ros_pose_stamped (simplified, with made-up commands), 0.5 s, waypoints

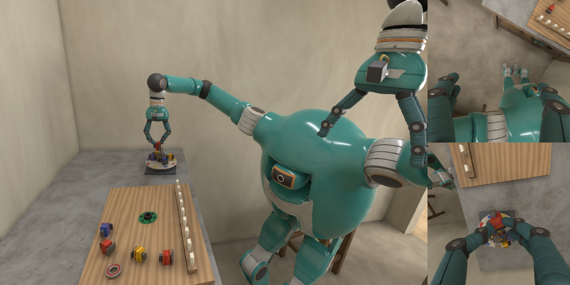R 403 -460 974, 0 1 -100, 89 -46 -1, 16, tips 0 -15 146, 12 13 147, -12 23 147. L 301 218 1181, 0 0 -100, 0 -100 0, 126, tips 0 75 145, 12 -74 147, -12 -74 147. Base. Camera 736 333 1286, -59 -73 -34, -80 60 8
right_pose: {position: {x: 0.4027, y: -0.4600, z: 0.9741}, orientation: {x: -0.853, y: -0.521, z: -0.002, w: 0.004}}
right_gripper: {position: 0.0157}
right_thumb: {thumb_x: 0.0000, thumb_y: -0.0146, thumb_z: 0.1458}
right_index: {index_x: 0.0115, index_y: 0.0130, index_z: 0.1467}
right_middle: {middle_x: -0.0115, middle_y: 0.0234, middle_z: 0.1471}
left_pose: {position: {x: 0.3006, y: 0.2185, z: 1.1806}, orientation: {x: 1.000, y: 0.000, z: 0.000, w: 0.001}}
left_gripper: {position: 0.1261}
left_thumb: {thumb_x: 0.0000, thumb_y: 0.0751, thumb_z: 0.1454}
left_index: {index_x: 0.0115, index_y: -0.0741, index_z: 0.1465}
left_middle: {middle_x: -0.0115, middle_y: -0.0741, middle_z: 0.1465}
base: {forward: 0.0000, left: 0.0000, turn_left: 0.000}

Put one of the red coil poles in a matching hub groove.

right_pose: {position: {x: 0.3371, y: -0.5670, z: 0.9458}, orientation: {x: -0.932, y: -0.363, z: 0.001, w: 0.004}}
right_gripper: {position: 0.0012}
right_thumb: {thumb_x: 0.0000, thumb_y: -0.0059, thumb_z: 0.1423}
right_index: {index_x: 0.0115, index_y: -0.0004, index_z: 0.1406}
right_middle: {middle_x: -0.0115, middle_y: 0.0237, middle_z: 0.1473}
left_pose: {position: {x: 0.3008, y: 0.2187, z: 1.1804}, orientation: {x: 1.000, y: 0.000, z: 0.000, w: 0.001}}
base: {forward: 0.0000, left: -0.0001, turn_left: 0.000}
